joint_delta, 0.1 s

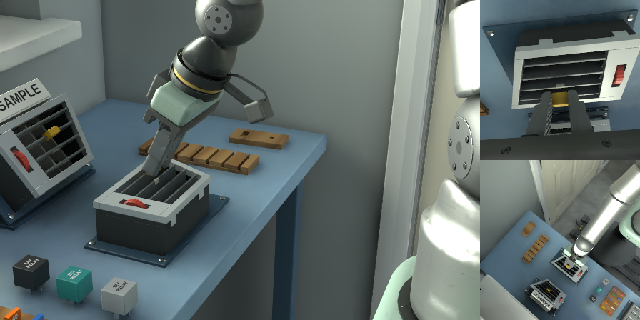R joints 61 27 37 130 -35 6 4, 468 -185 85, 43 0 -90, 2 100 0, 19. Torso joints 503. Base. Camera 40 609 487, 34 -85 -41, -93 -38 2

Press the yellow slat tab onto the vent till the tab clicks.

R493502492501497494501481 B500500500
